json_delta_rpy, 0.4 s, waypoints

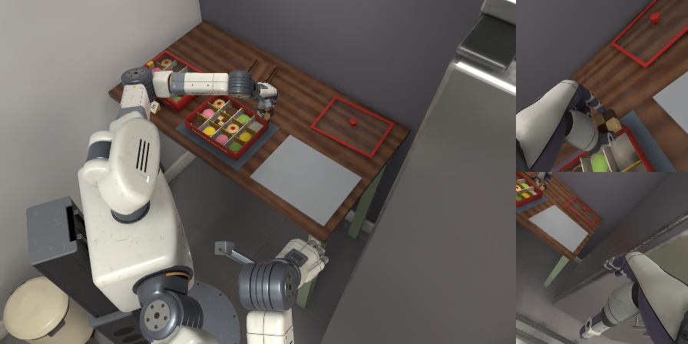R 320 -230 401, 0 0 -100, 82 57 0, 96, tips 15 -12 123, 21 106 124, 4 106 125, -13 107 122, -28 104 102. L 518 450 85, 1 0 -100, -89 -45 -1, 20, tips 15 -21 125, 15 -68 126, 7 -45 67, -9 -41 59, -21 -40 54. Base. Camera 166 -507 1238, 17 52 -83, 94 -33 -1

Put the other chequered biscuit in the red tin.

{"right": {"position": {"x": 0.0, "y": -0.2, "z": -0.1}, "rotation": {"roll": -0.1, "pitch": 0.0, "yaw": 0.0}}, "left": {"position": {"x": -42.2, "y": -4.9, "z": -11.6}, "rotation": {"roll": -0.2, "pitch": 0.5, "yaw": 5.6}, "grip": 0.05, "thumb": {"thumb_x": 0.1, "thumb_y": -7.2, "thumb_z": -1.3}, "index": {"index_x": 0.8, "index_y": 6.6, "index_z": -1.4}, "middle": {"middle_x": 0.0, "middle_y": 0.5, "middle_z": 0.5}, "ring": {"ring_x": -0.1, "ring_y": 0.3, "ring_z": 0.5}, "little": {"little_x": 0.3, "little_y": 0.0, "little_z": 0.0}}}
